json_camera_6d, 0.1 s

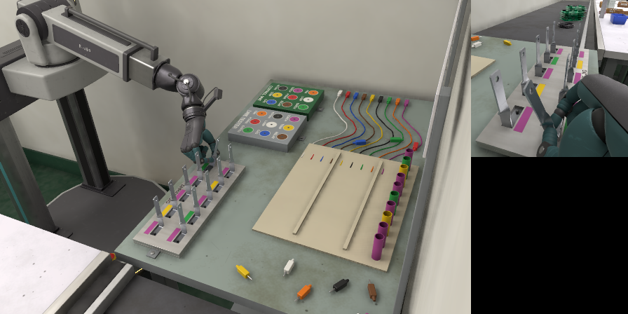R -58 19 1195, 56 81 19, -48 50 -72, 0, tips 18 41 103, 20 52 102, 7 33 70, -8 29 64, -17 31 56. Base. Camera 1517, -7 -82 -57
{"arm": {"position": [-0.058, 0.019, 1.195], "rotation": [0.676, -0.310, -0.669, -0.479, 0.505, -0.718], "gripper": 0.000, "thumb": [0.018, 0.041, 0.103], "index": [0.020, 0.052, 0.102], "middle": [0.007, 0.033, 0.070], "ring": [-0.008, 0.029, 0.064], "little": [-0.017, 0.031, 0.056]}, "base": [0.000, 0.000, 0.000]}

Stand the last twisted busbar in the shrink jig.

{"arm": {"position": [-0.056, 0.019, 1.198], "rotation": [0.669, -0.319, -0.671, -0.480, 0.504, -0.718], "gripper": 0.000, "thumb": [0.020, 0.051, 0.097], "index": [0.022, 0.044, 0.096], "middle": [0.007, 0.033, 0.070], "ring": [-0.008, 0.029, 0.063], "little": [-0.016, 0.031, 0.057]}, "base": [0.000, 0.000, 0.000]}
